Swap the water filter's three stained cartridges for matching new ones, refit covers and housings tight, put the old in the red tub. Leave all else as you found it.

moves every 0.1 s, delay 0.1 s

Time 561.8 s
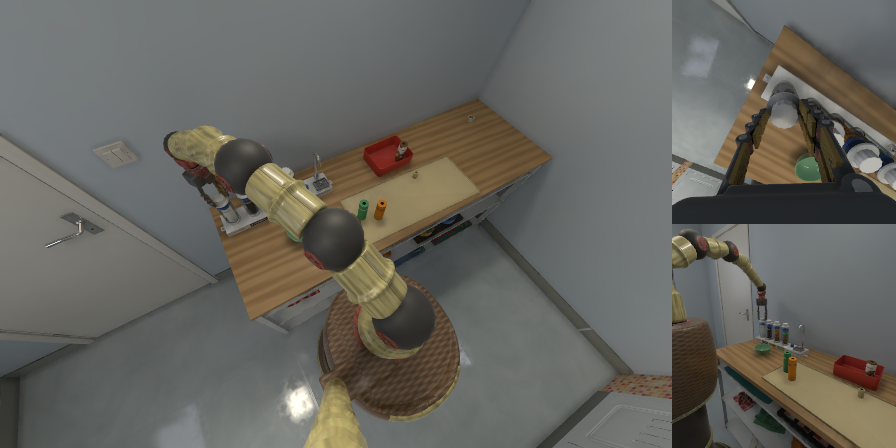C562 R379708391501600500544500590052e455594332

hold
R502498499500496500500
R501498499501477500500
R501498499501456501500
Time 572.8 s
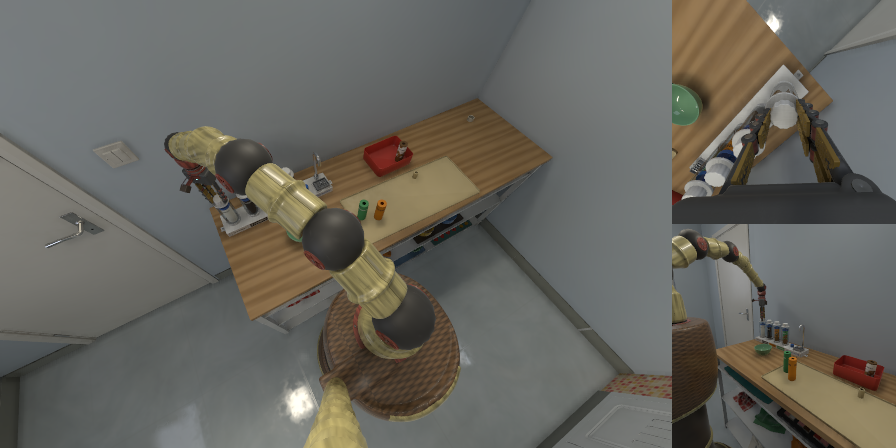C562 R379709391500600500403500524039e455594331

R501498499500537501500
R501498499500546501500
R501498499500548501500
R501498499500548501500
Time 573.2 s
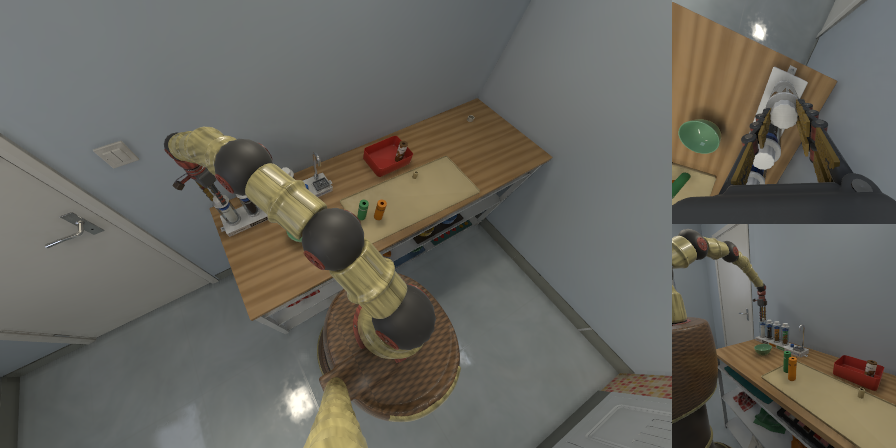C562 R379709391501600500430500571039e455595331

R501498499500547501500
R501498499500547501500
R501498499500548501500
R501498499500549501500
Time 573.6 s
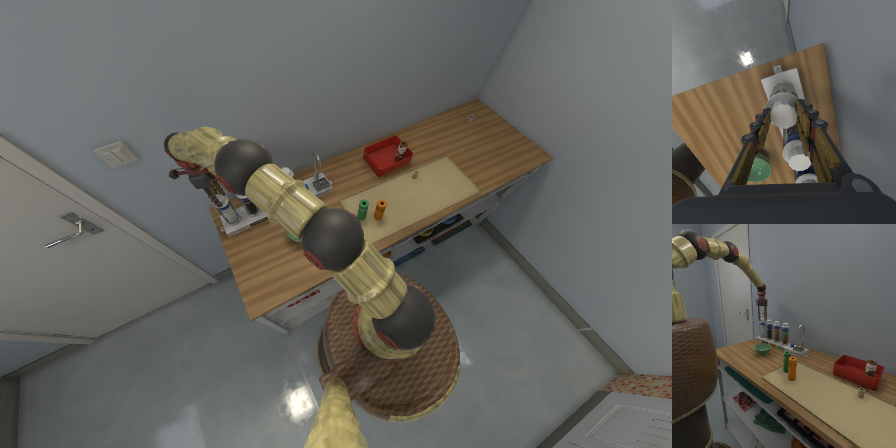C562 R379709391501600500493500600039e455595331

R502498499500546500500
R503498498500531500500
R502498499500513500500
R502498499500505500500
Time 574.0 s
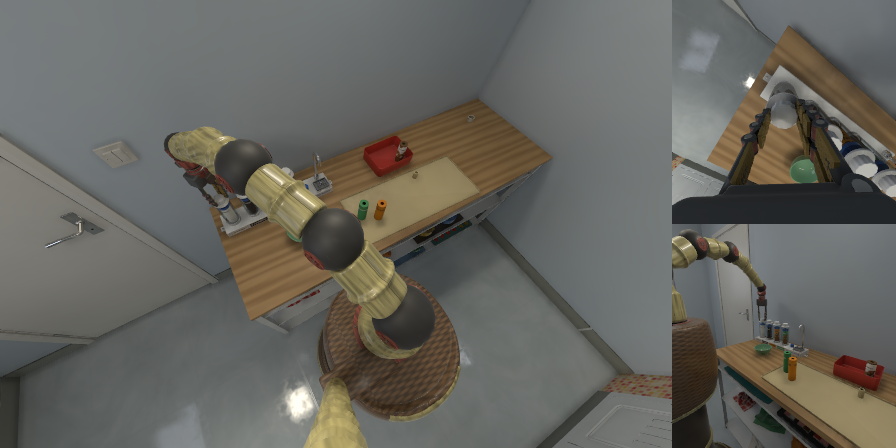C562 R379709391500600500540500591040e455595331

hold
R502498499500504500522
hold
hold
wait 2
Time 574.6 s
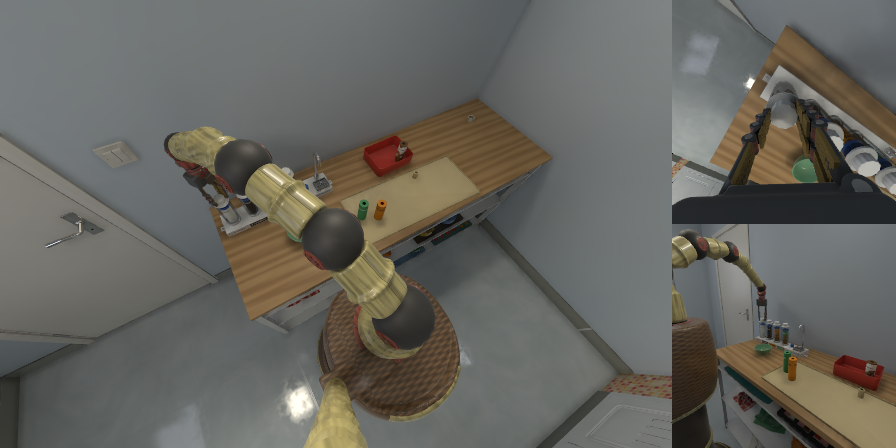C562 R379709391501600500541500591040e455595331

hold
hold
hold
hold
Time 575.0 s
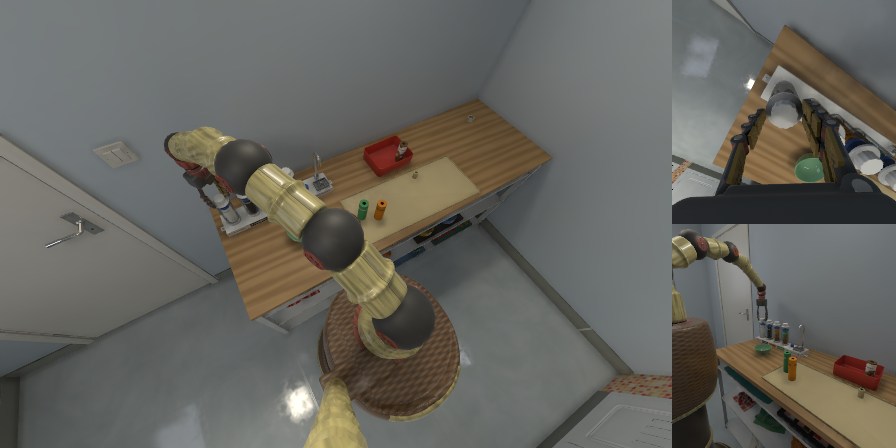C562 R379709391501600500544500590062e455595332

hold
R501493499
R502487499
R502480499
R504476500500500501496
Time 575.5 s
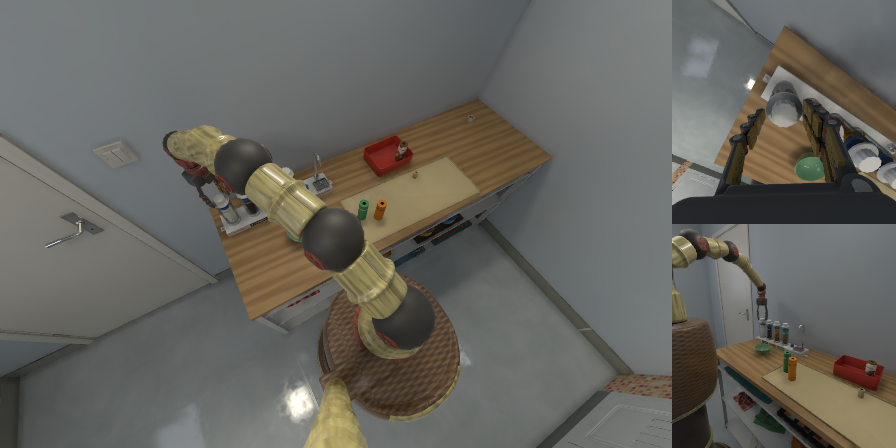C562 R380706391501600500544500590062e456592331

R511473504
R522476509500502500500
R534483516500505499500
R543491521500506499500
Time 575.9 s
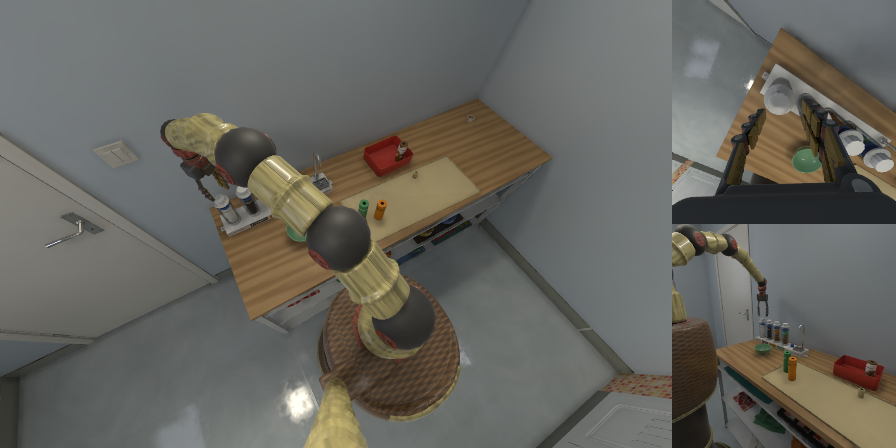C562 R386696394500600500546500589058e462584332

R548499524500507500500
R548505525500507500500
R547507524500507500500
R545507523500507500500
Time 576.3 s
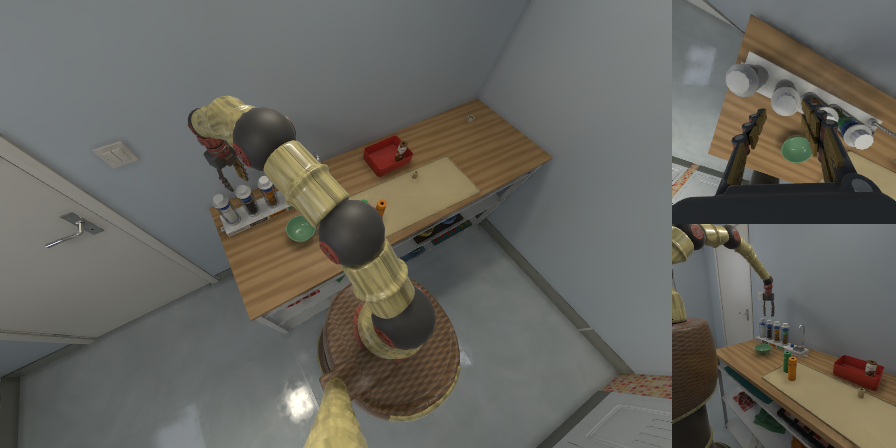C562 R405697405500600500555500584058e472579337

R539503520500506500500
R532500516500505499500
R522498511
R514498506500502499500
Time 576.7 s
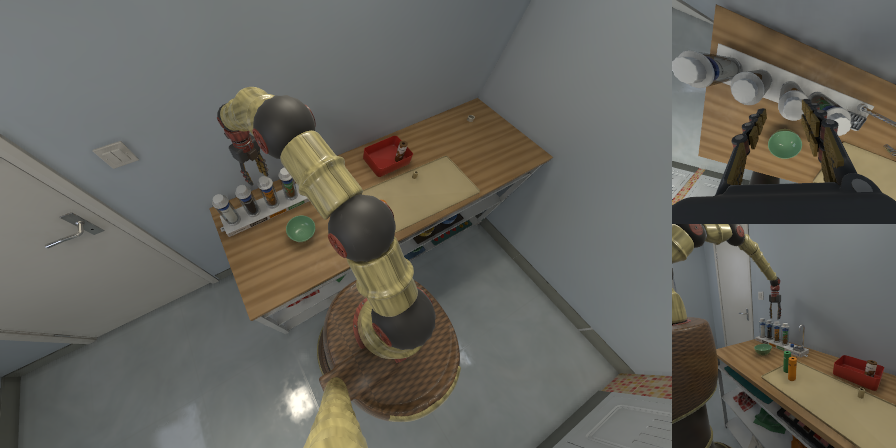C562 R420699413500600500562500579058e478578341

R507499502
hold
hold
hold
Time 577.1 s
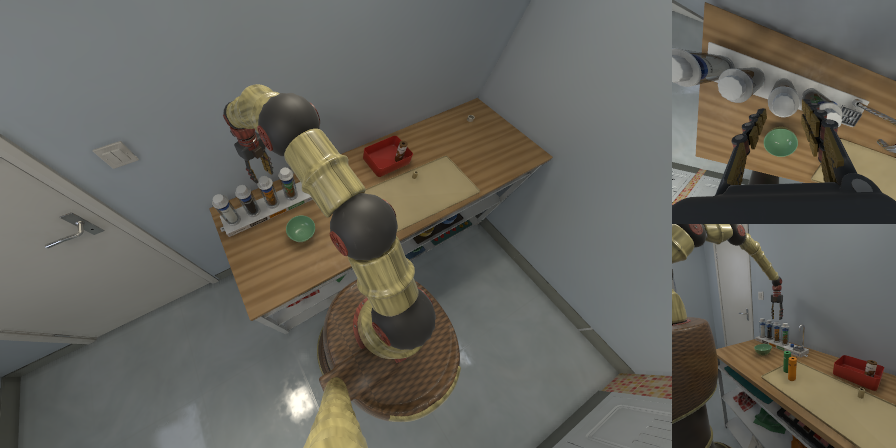C562 R422699414501600500563500578058e478578341

R501501499
R501506500
R501514500
R501519500
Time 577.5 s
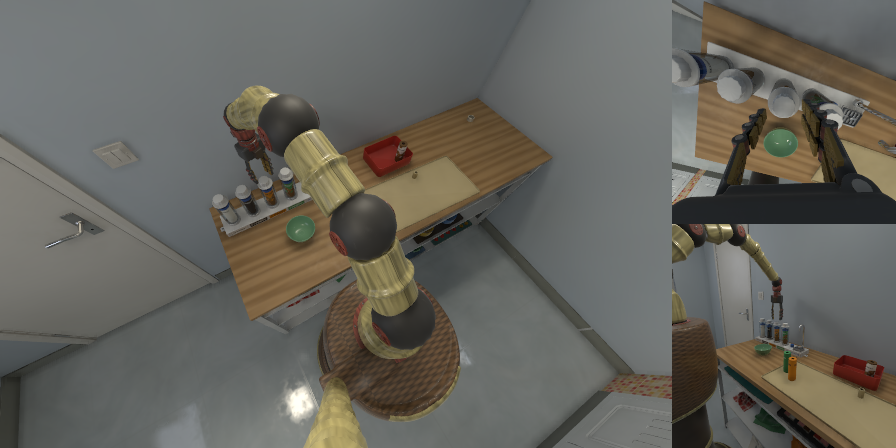C562 R422701414501600500563500578058e478580342

R501516500
R501509499
R501502499501500501500
hold
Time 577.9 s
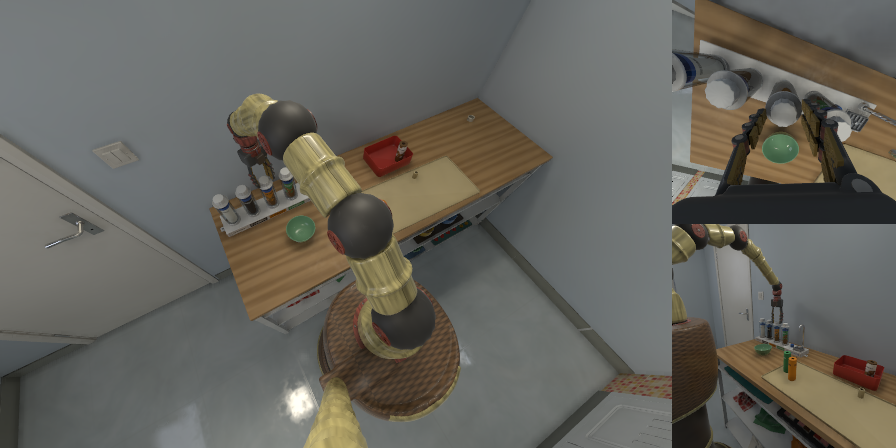C562 R422708414501600500563500578058e477583343

hold
R502498499500500500460
R502499500500500500460
R501499500500500500460
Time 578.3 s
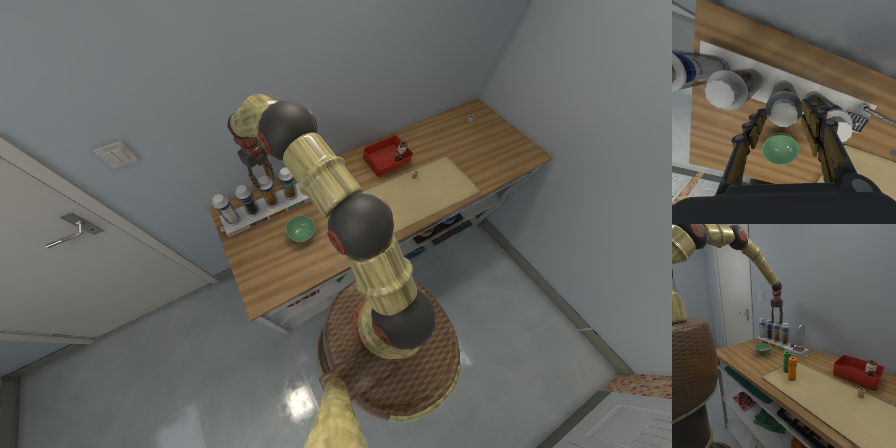C562 R422708414500600500563500578058e477583343

hold
hold
R502497499500500500460
R502498499500500500460
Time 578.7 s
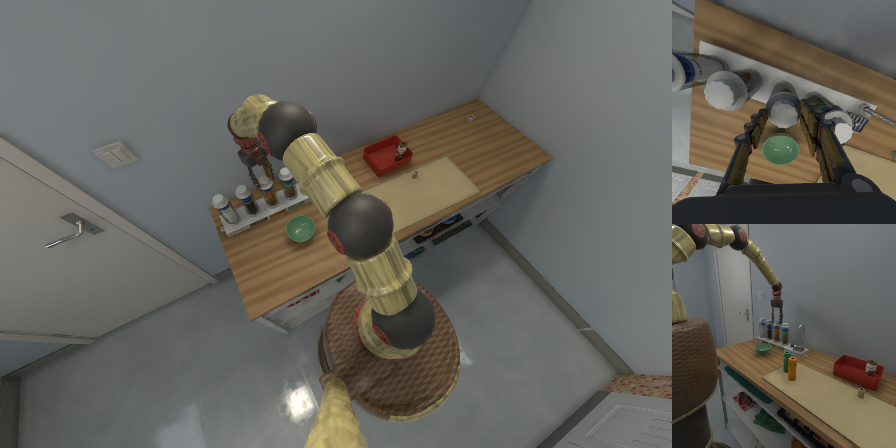C562 R421708414501600500563500578046e477583343

R502498499500500500460
R502498499500500500490
R502498499500500500490
R502498499500500500490
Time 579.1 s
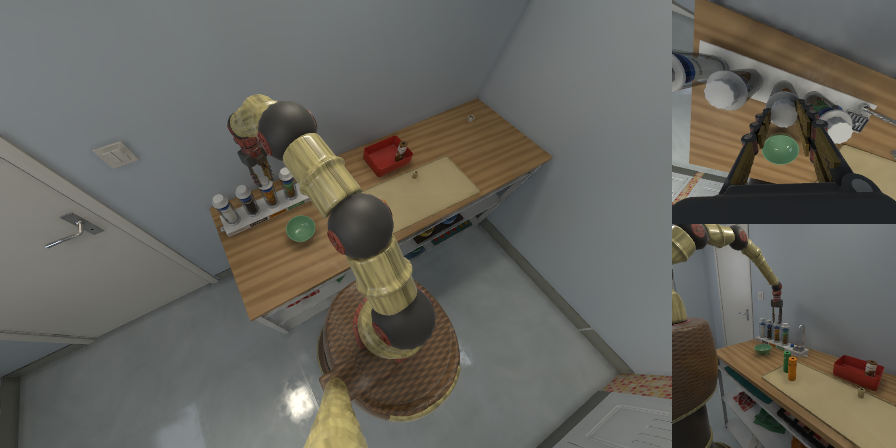C562 R422708414501600500563500578040e477583343

hold
hold
hold
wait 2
R502498500500477500500
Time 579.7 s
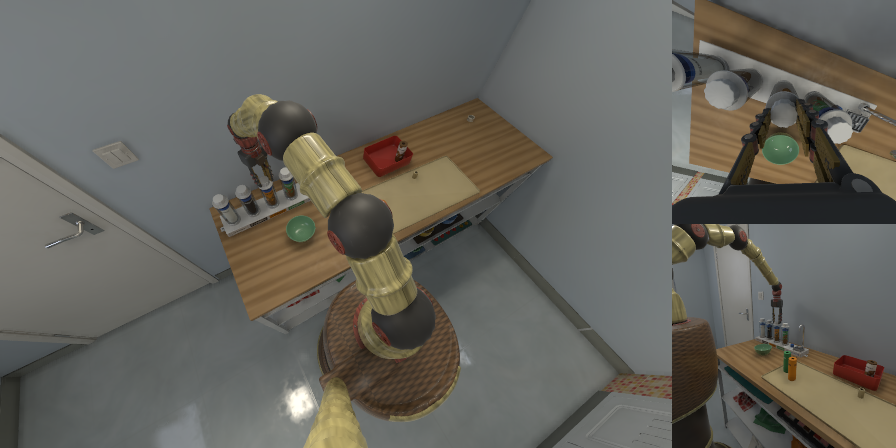C562 R422708414501600500563500578039e477583343

R502498500500454500500
R502498499500445500500
R501498499500444500500
R501498499500444500500
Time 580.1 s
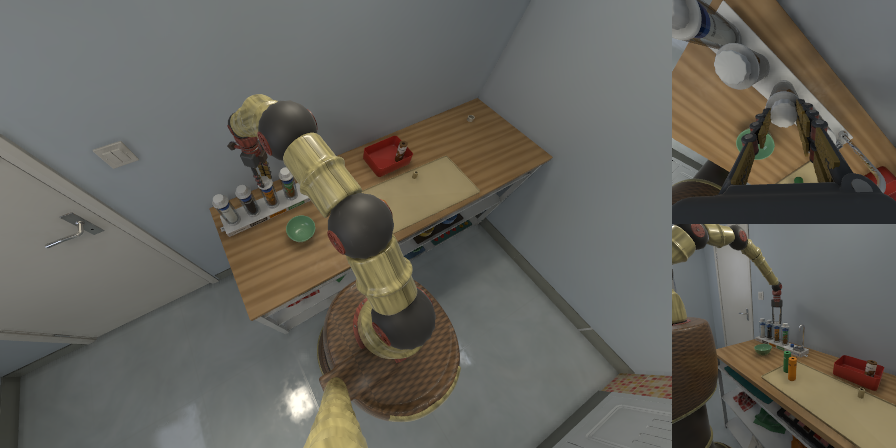C562 R422708414500600500503500600039e477583343

R501498499500445500500
R501498499500445500500
R501498499500445500500
R501498499500445500500
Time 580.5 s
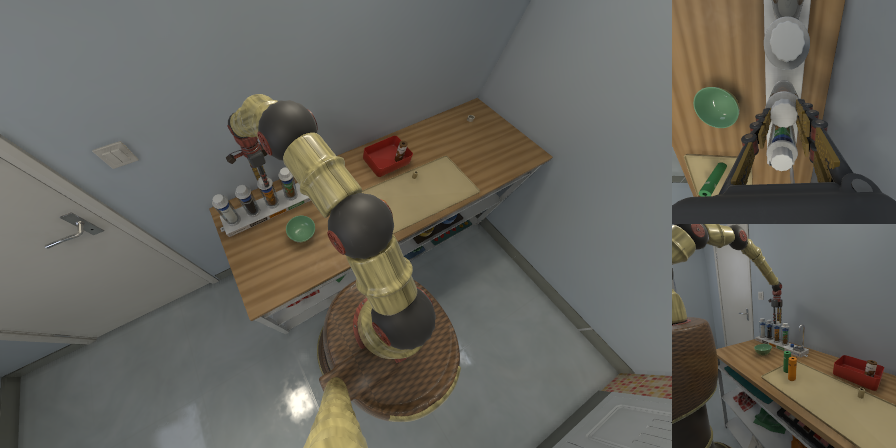C562 R421708414500600500428500569039e477583343

R502498498500445500500
R502498498500445500500
R502498498500445500500
R502498498500444500500
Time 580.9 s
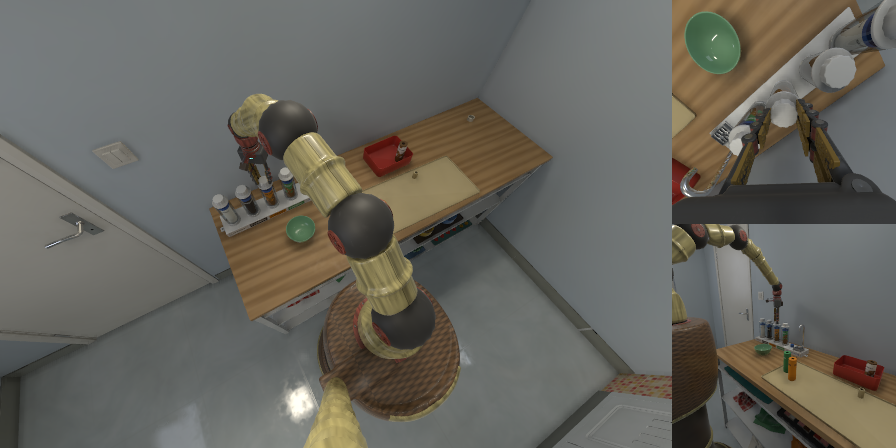C562 R421708414500600500400500493039e477583343

R502498498501444500500
R502498498501445500500
R502498498500445500500
R502498498500445499500
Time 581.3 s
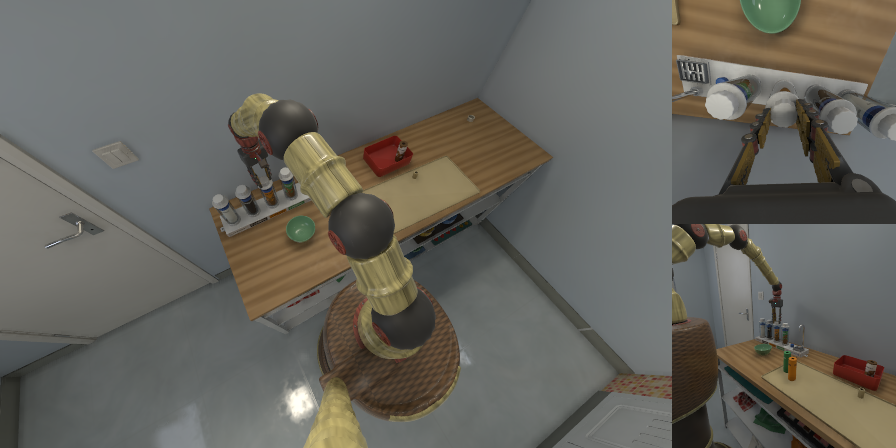C562 R421708414499600500438500421039e477582343

R503498498500445499500
R503498498500445499500
R503498498501445499500
R503498499501445500500
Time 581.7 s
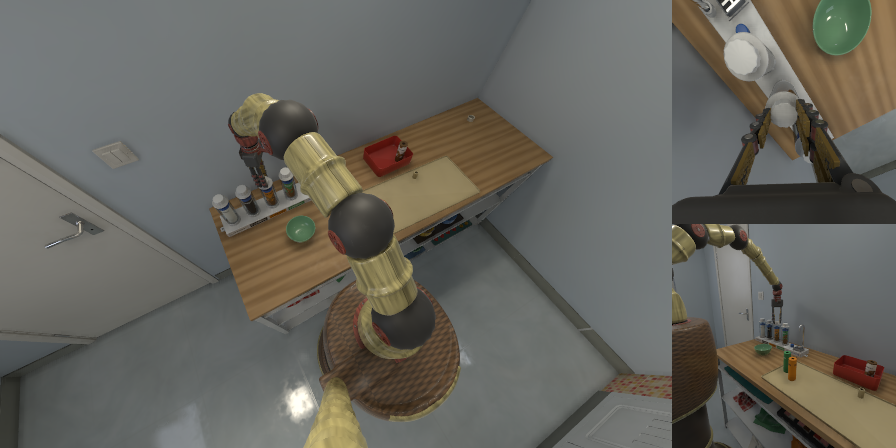C562 R421708414499600499517499401039e477583343

R503498499501445500500
R503498499501445500500
R503498499501445500500
R503498499501445500500
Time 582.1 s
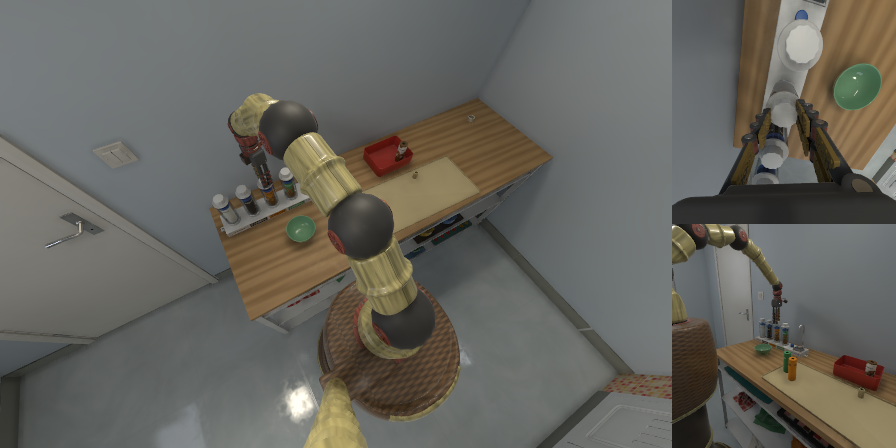C562 R422708414500600499584499446039e477583343

R503498499501444500500
R502498499501444500500
R502498499501449501512
R502498500501468501500
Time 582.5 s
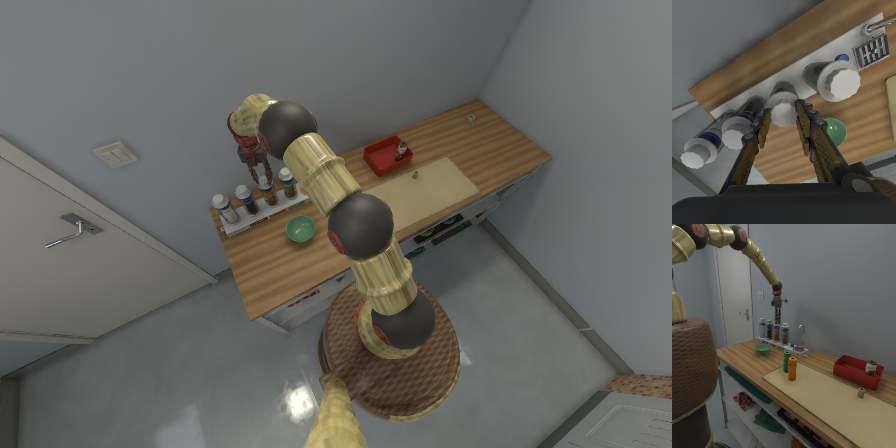C562 R422708414501600499597499526039e477583343

hold
hold
R502498499500500500500
hold
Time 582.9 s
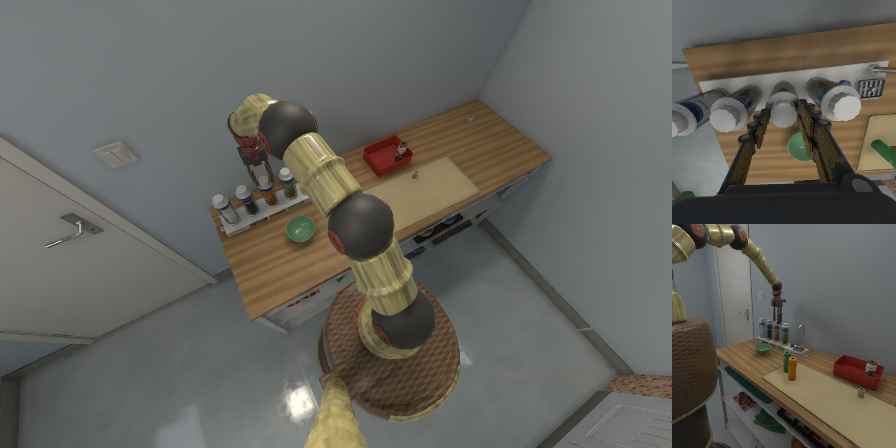C562 R422707414500600500590500543052e477583343

R501498499500504500500
R501498500500524501500
R501498500500544501500
R502498499500553500500
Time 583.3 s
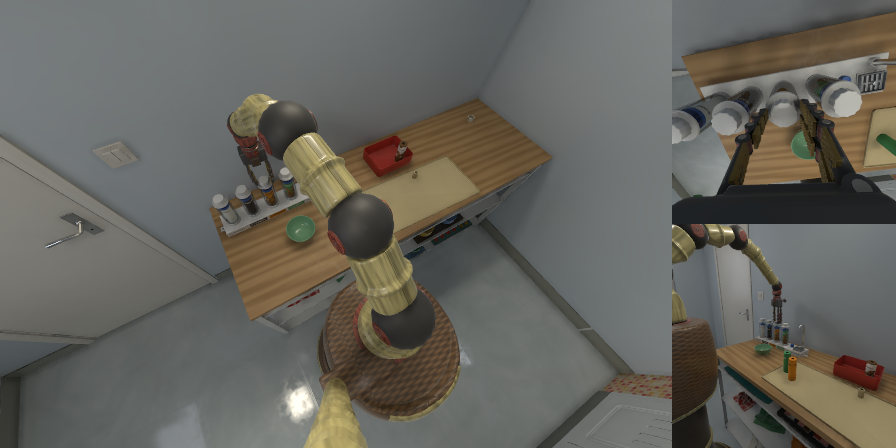C562 R422708414500600500598500520051e477583343

R502498499500555500500
R502498499500555500500
R502498500500555500500
R501498500500556500500
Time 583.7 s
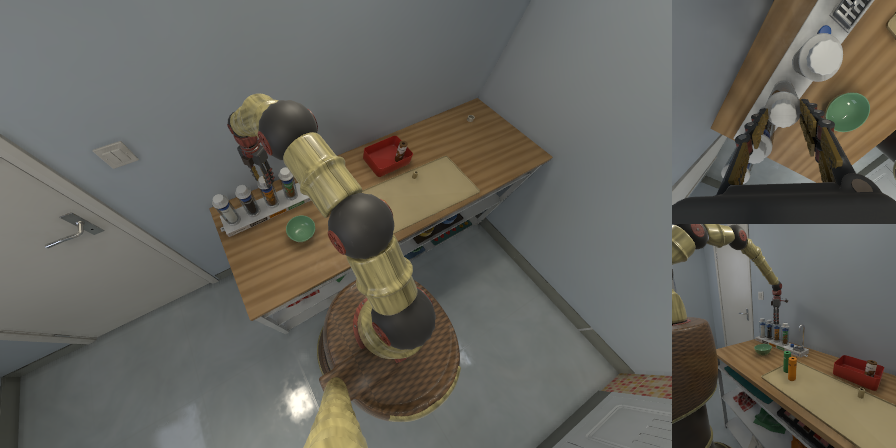C562 R422707414500600500581500442051e477583343

R501498499500556501500
R501498499500555501500
R502498499500555500500
R502498499499555500500
